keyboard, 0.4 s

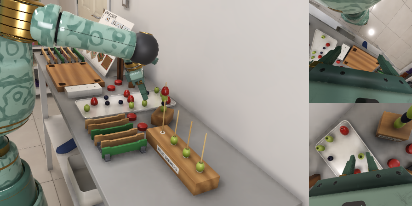R 1 491 1094, 38 93 2, 5 0 -100, 33. L -457 266 1142, 0 100 0, -74 0 67, 110. Base. Camera 548, 4 43 90, 100 -8 0

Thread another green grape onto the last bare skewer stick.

R> f29
